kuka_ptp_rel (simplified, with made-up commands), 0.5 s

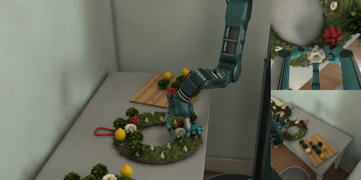R joints -58 7 105 -33 -89 -128, 325 281 909, 0 0 -100, -100 1 0, 49, tips 0 -32 152, 29 16 152, -28 16 153. Torso joints 775. Base. Camera 331 1445 1695, 12 -88 -45, -99 -10 -7

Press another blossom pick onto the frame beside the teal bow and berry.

PTP_REL {A1 4.26, A2 -2.35, A3 11.66, A4 0.11, A5 -7.27, A6 -5.55}
GRIP(53.9)
SET_thumb({thumb_x 0.0, thumb_y -3.1, thumb_z -0.1})
SET_index({index_x 1.9, index_y 1.3, index_z 0.3})
SET_middle({middle_x -3.5, middle_y 1.9, middle_z 0.3})
